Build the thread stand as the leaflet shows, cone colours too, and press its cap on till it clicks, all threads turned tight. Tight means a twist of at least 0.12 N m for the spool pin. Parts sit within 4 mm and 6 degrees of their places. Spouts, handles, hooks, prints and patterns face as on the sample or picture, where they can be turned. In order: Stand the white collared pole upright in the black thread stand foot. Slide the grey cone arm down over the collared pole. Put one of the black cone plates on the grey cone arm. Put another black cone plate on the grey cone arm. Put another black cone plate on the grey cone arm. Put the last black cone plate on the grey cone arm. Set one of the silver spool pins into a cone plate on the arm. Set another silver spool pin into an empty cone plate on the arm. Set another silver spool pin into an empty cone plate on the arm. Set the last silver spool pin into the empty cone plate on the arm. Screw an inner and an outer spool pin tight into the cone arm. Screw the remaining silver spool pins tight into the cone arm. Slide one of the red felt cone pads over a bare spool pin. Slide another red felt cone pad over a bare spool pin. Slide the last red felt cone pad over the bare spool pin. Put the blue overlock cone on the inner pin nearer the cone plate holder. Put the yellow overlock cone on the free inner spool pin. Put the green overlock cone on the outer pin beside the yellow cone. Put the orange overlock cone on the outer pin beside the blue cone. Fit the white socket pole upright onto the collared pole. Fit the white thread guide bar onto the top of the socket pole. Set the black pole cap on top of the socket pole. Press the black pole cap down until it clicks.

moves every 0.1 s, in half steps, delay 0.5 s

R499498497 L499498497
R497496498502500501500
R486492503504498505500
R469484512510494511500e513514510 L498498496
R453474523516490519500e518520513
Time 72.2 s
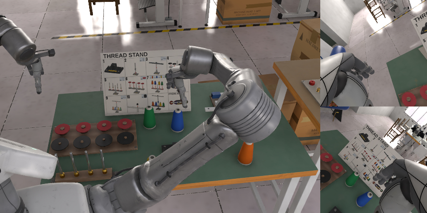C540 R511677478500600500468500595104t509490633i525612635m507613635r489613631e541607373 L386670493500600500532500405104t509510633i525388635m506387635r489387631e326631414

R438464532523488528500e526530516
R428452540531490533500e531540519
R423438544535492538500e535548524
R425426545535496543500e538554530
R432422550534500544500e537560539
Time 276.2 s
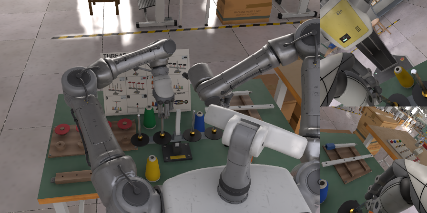C540 R550701484499600501584500554000t517544634i526557636m506557635r489547560e604609449 L498701480502600499475501597000t517457634i525444634m506440635r489454560e437643443

R503498499498510499500t499497500i500504500m500505500r500497507 L504496500502510504500t500501500i500499500m500499500
R503498499500500500500t498491500i500510500m501509500r500498506 L503496499502498504500
R502498497500480500500t498490501m501509501r500497508 L501498498501480503500t500501500i500499500m500499500
R502498497500444500500t499493501i500507500m501507501r500499506 L499498497502444501500t500501500i500499500
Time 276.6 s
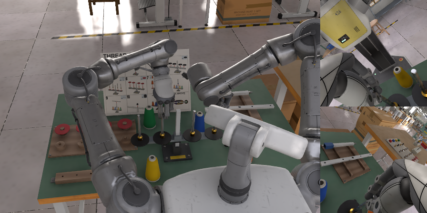C540 R550701484500600500584500554000t517544634i526557636m506557635r489547560e604609449 L498700480501600499475501597000t517457634i525444634m507440635r489454560e437643443

R502498497500410500500i500502500m500502500e582512492 L499498497502408501500t500503500i500497500m500497500e439484462
R503500495499392502500 L498498496502392501500t499506500i500492500m500494499r500501503
R505500496501390503500i500499500e619534482 L498496496503390499500i500490500m500494499r500501506e427468436
R505500496501390503500 L500498496503390499500t499504500i500492501m500497500r500501507
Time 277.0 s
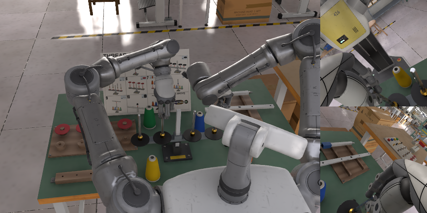C540 R550701484500600500583500556013t516536634i526566636m507565635r489544567e605609448 L498700480499600500473500596002t517459634i525443634m507438636r489454560e438642442

R505498496499390502500 L500498496502390497500i500497501r500501506e446450427
R506500499499390502500 L498500496502390497500r500501505
R506498499501394503500e579530464 L498498496503394499500i500501500m500501500r500501504e494412430
R504496500502422504500 L501496494504422498500
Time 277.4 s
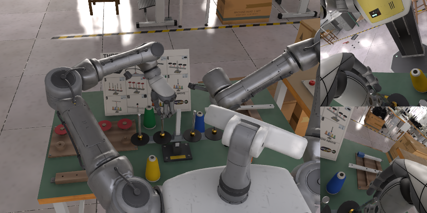C540 R550701484501600499524500597018t516533635i526568636m507568635r489543572e625613446 L498700480498600500415498553014t516464634i525435634m507433635r489455563e423636431

R503496499500452504500 L503496495504452498500
R500502500499466502500e503492492 L499500497503466499500
R499500502499470502500 L498500499502470501500
R501498498499470502500 L499498497502470501500
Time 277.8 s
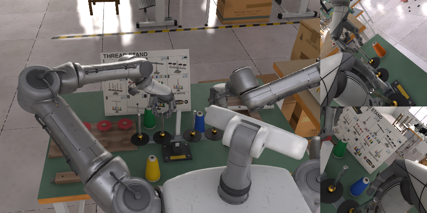C540 R551701484502600499447501585018t516533635i526567636m507568635r489543572e646621439 L497701479498600499403498476017t516465634i525432635m507432635r489456570e416622416

R502496497500470500500e490486496 L501496498503470499500
R501498498500470500500 L501496498502470501500e561444488
R502498501500462500500 L503500492499462502500e484512499
R499498502500450500500e506532520 L500502493500448500500e426570513
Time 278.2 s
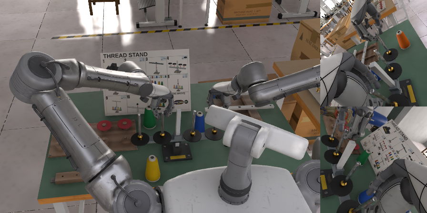C540 R551701484501600500424501565018t516533635i526567636m507568635r489543572e648620436 L498700479499600500415499448017t516466634i525432635m507433635r489456571e422609411

R494500501500442500500e518568535 L496500500504440498500e432574519
R498500499500436500500e518590544 L499496502504436498500
R504498498500418500500e499600556 L506496499501418498500
R506498499498400499500 L507496497501400498500
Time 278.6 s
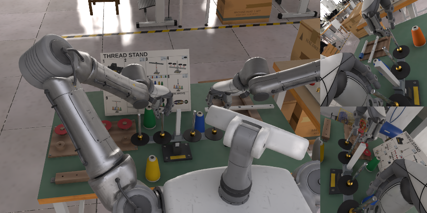C540 R552701484500600500410500544018t516533635i526567636m507568635r489543572e646618435 L498700478498600499430498429017t516466634i525432635m507433635r489456571e430601408

R501500498498390499500 L506498499503392499500
R497500498498388499500e420552568 L503500499502390501500e616458548
R496498500498388499500 L501500498501390503500
R498498499498390499500e402530557 L502496497501390503500e630468540
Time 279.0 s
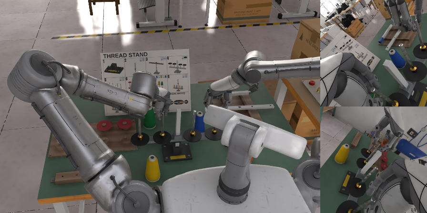C540 R551701485500600501400500495018t516533635i526567636m507568635r489543572e649634443 L498700479499600500474499403017t516466634i525432635m507433635r489456571e423610412

R498500499499390497500e395514548 L502496497501390503500
R498500499500400496500e406502534 L502498497499400502500
R497498498500440496500 L502500497499440502500
R498498499500478496500 L502498497499478502500
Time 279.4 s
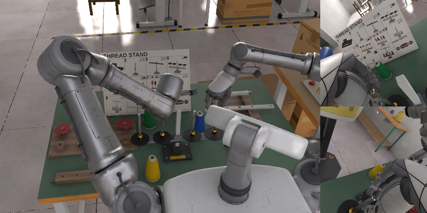C540 R551700485499600500435500424018t516533635i526567636m507568635r489543572e635646457 L498700479500600501552500415017t516466634i525432635m507433635r489456571e444603421

hold
hold
R498498499503502499500t501503500i500497500m500498500 L498500496498504499500t500499500i500502500m500502500
R498498499503506499500t501506500i500494500m500495500 L495500497498506499500t501496500i500505500m500505500
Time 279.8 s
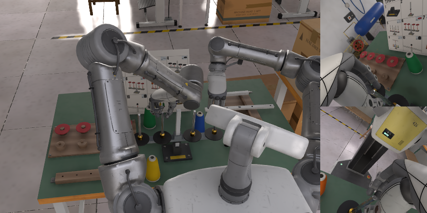C540 R550701485499600499496499400018t516533635i526567636m507568635r489543572e619648463 L499700479499600501594501465017t516466634i525432635m507433635r489456571e463601427

R498498499501508498500i500494500 L497500498498506499500
R499498497501508498500t501505500i500494500m500495500 L499498497501506498500t501496500i500505500m500505500
R499498497500506500500t501505500i500499500m500495500 L499498497501508498500t500497500i500505500m500505500
R499498497500506500500t501505500m500495500 L499498497500508500500t500497500i500505500m500505500
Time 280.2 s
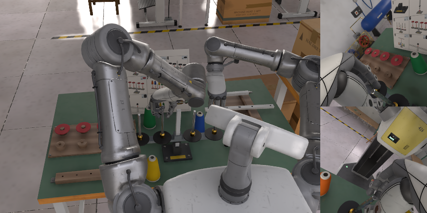C540 R551701485500600500497500400016t516534635i526567636m507567635r489543572e618648464 L499700479499600500594501466016t516465634i525433635m507433635r489456571e463600427

R499498497500508500500t500500499m500495500 L499500497500506500500t501497500i500505500m500505500
R499498497502508501500t500503499i499496499m500499500 L499500497500506500500t500499499i500501499m500500499
R501498498502508501500t501507498i499493498m500499499r500500498 L499498497500508500500t500495498i499502498m500501498r500500499
R501498498500516500500t501510497m500499498r500500497 L499498497500516500500t501490497i499504498m500503498r500500497
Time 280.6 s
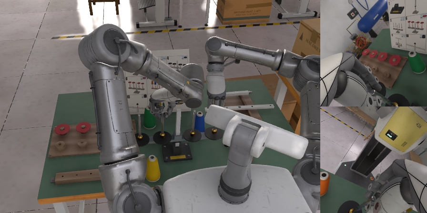C540 R551700485501600500491500400004t517540635i526560636m507561635r489543572e619647463 L499700479500600500592500461005t517461634i525439636m507440635r489456571e461600426

R500498496500554500500t501509497r500500497e540494485 L498498499500554500500t501491498
R500498496500594500500t501508497i498494498m499497498r500500497e574482468 L498498496500594500500t500492498r500500497e407512475
R502498497502614501500t501509497m499497499r500500497 L497498493501614498500t501491497i499505498m500504498r500500497e377524467
R502498497502620501500t501510497i498493498m500496499r500500497 L497498493499620497500t501491497r500500497
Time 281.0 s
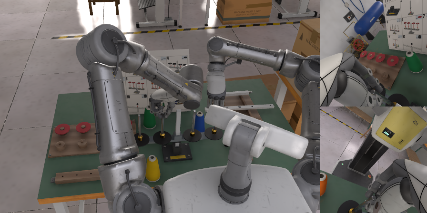C540 R550700485500600501486501401001t517542634i526560636m507558635r489543571e621647463 L499700479500600500590500456002t517460634i526441635m507442635r489456571e460600426

R500498496501620503500t501511497m500497499r500500497e585458435 L496500495499620497500t501491497i498506498m500505498r500500497e370550455
R499498494502616504500t501511497r500501497 L495500497499618497500t501491497r500499497
R499498494502602504500t501511496r500501497e541440441 L495498497501604498500t501491497r500499497
R499500494502586504500t501511496r500501497 L496498500502586497500
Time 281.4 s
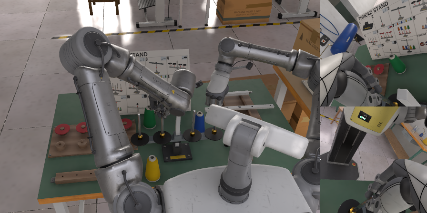C540 R551701485501600501433502426000t517543634i526560636m506557634r489543567e634643456 L499700479499600500550500413000t517458634i526442635m507443635r489456567e444602421

R499500497502578501500e503438462 L497500501499576497500t501491497m499504498r500499498e503478480
R499498494502562501500 L498500499498564499500
R499498494501548503500t501510496r500502499e497474486 L498498499499548497500
R500500496501542503500t501511496e495486492 L498498503501540498500t501491497r500499499e523486505
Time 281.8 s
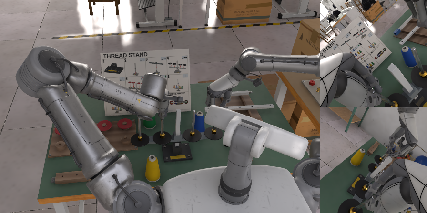C540 R551701485502600500400502500000t517543634i526559636m506555634r489544563e649632443 L498700478498600500469499405000t517458634i525442635m507443635r489455563e422611412

R498500496502540501500 L501498503502538501500
R495498497503540499500e495500504 L499498497500540500500
R495498497503544499500 L498500496500544500500
R498498496500562500500 L499500497499564502500
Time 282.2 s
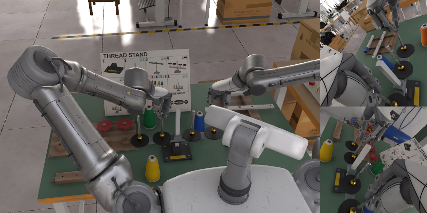C540 R551700484501600500411501546000t518544634i526559636m506555634r489545561e649622437 L497701478500600499429499430000t517458634i525442635m506444634r489454561e426604408

R498500496500582500500 L501498498499584502500
R496500500500598500500e434480539 L500498500498600499500
R496500500502610501500 L500498500498612499500
R497498498501616498500e379456540 L500498500497618501500e559568588
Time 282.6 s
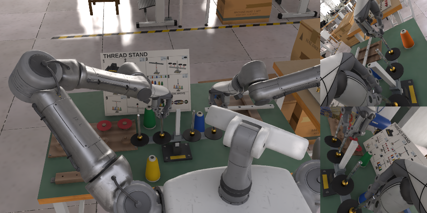C540 R551700484501600501430500571000t518545634i526559636m506555634r489547560e648622437 L497701479500600500411500454000t517458634i525442635m506444634r489453560e418615411

R498498496501618498500 L500498500497620501500
R498498496499620497500e362462525 L501498498497620501500e590540579
R499498497499620497500 L503498499499618502500e597518567
R499496494500592496500 L503498499500592504500
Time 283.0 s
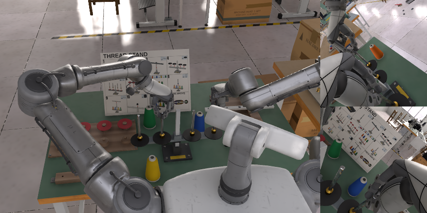C540 R550701484499600500492500600000t518545634i526559636m506555634r489547560e636619443 L497700479500600501403499523000t517458634i525442635m506444634r489453560e416635425

R500496496499546497500 L501498498500546504500
hold
Rt500508498
Rt501509497 L498498499501500503500
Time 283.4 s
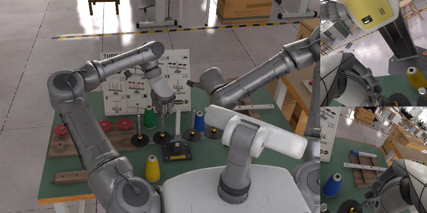C540 R550701485499600501572501569000t518545634i527559636m506555634r489547560e610611448 L498701480502600500456501590000t517457633i525442635m506444634r489453560e433642440

R503498499498502499500t500507498i498495498m500500499 L498498499501504503500t500493498i499504499m500502499r500500501e511496505
R504500500498508499500t499500499i499500499m500505501r500498504 L501496498501508503500t500499499i500499499m501497500r500502504
R504500500498504499500t499492500i499506500m501510502r500497507 Lt499506501i500493500m501491501r500503507
R504498500498492499500t498490500i500508499m501512502r500499506 L499496497502492501500t499509501i500492500m501490501r500501506
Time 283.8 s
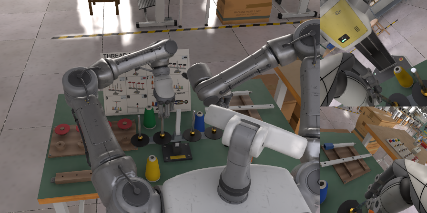C540 R550701484500600501585500553000t518545634i527559636m506555634r489547560e604610449 L498701480501600500475500597000t517457634i525442635m506444634r489453560e437643443

R504498498498462499500t498491500m501510501r500499506 L498496496502462501500i500493500m500491501r500501506
R502498497500424500500i500503500m500504500r500499505 L498498496500424500500r500501505e452488471
R501500494500400500500t500499500 L498500496500400500500i500499500m500499500r500501503
R503500495499392502500m500499500e611528484 L500498496503392499500e424476441
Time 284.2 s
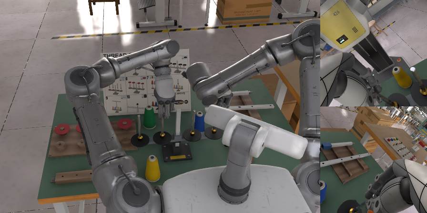C540 R550701485500600500586500551002t517542634i526561636m506559634r489544564e604610449 L498700480499600500478500598002t517458633i526439635m507441635r489456564e439642443

R503498495499390502500 L500496496503390499500i500501500
R505498496499388502500 L499496494501390498500e437454426
R504500498499390502500 L499498494502390497500
R506500499499392502500e589534463 L499498497504392498500e477426427
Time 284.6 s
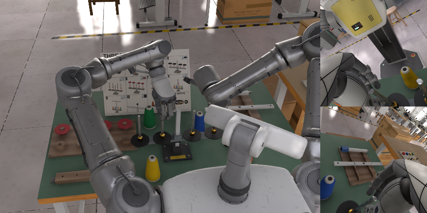C540 R550701485501600500552500585018t516533634i526567635m507568635r490543571e616612448 L498700480498600500435499576018t516466634i526432635m507432636r489457571e429639437

R504498500501406503500 L500498496504408498500
R504496500500436504500 L501496494504436498500
R503498499498458503500e512496488 L500498496503456499500
R500498500499464502500e496482491 L499500497503464499500
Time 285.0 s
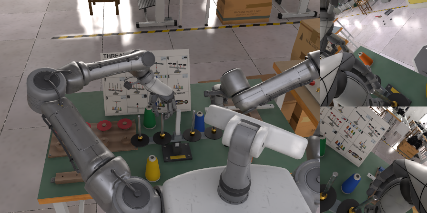C540 R551701485502600499474501597017t516534634i526567635m507567635r489543571e640620442 L497700479498600499400498505017t516466634i526433635m507432635r489457571e416629422

R500498500502466501500 L501498498503466499500e554432484
R501498498500466500500 L501498498502466501500
R501498498499466502500 L500496496500466500500e567438487
R500498500499462502500 L501498494500464500500
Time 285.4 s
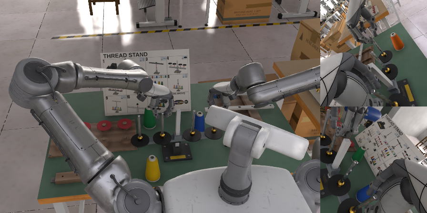C540 R551701485501600499429501571017t516534634i526567635m507567635r489543571e648622437 L498700479499600500411499454017t516466634i526433635m507432635r489457571e419614412

R497498501500458500500e501520514 L501502494500458500500
R496498500501458498500e509544524 L498500499501456498500e439560514
R498498499500458500500e513558529 L497498501503456499500
R503498499498452499500e508564533 L501496498503452499500
